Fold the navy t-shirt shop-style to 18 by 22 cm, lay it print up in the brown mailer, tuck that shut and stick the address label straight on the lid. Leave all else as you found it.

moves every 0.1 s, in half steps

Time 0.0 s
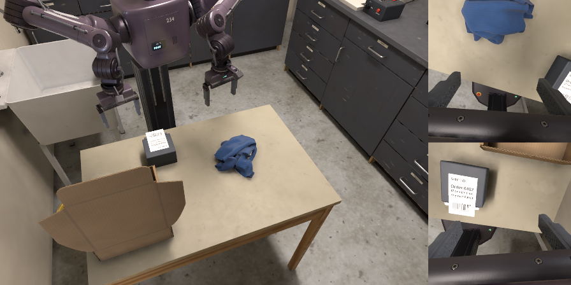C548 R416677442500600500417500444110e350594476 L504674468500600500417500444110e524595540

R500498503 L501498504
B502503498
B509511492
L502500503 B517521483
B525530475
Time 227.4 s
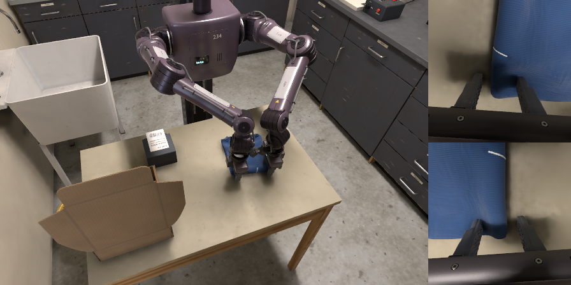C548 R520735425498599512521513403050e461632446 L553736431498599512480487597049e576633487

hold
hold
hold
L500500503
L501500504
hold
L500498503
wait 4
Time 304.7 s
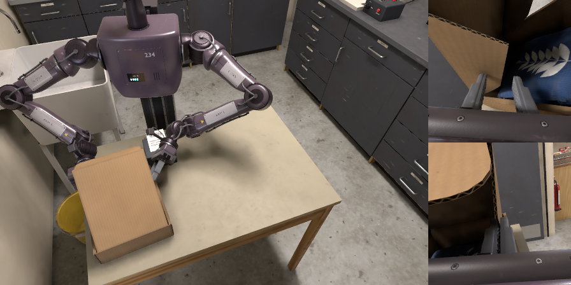C548 R394704378533497406406511467002e310670466 L442707396464523410450577540037e539664459

L512496508503502500497
L525494519508502501500
L534486524514502504492
L537480521521504507487
L533480512527504509500
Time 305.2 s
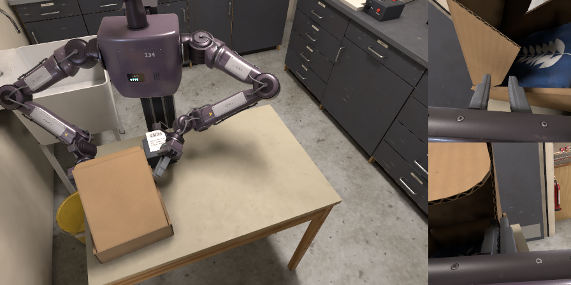C548 R394704378533497406406511467002e310670467 L448705400461531413449571548024e548657469

L524480504530504509494
R504510505 L520480499532506508500e525442539
L521478494535506508496e514442524
L521476491535504508500
L520474489535504508496
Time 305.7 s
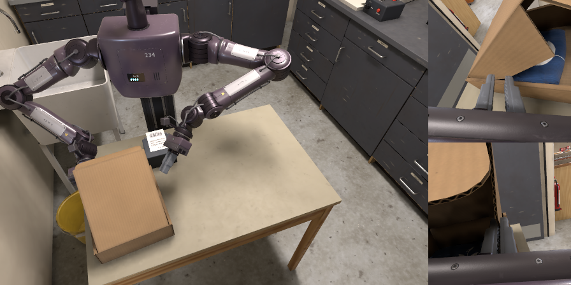C548 R394704378533497406406511467002e310670466 L454698399454551427446549569014e555642479

L516476488535504508500
L511476481535504508500
L499472470533504507500
L488468459533504507497
L480470452532504508500
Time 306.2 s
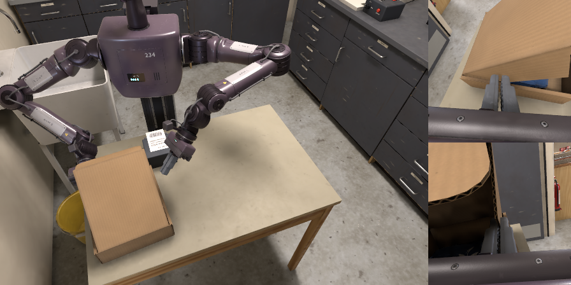C548 R394704378533497406406511467002e310670466 L455690391447567449446520582003e552634472

L473472450530504509495
L468476456530504509500
L463482466529504508500e447478440
L453494473522504505500
L445504480514502504500
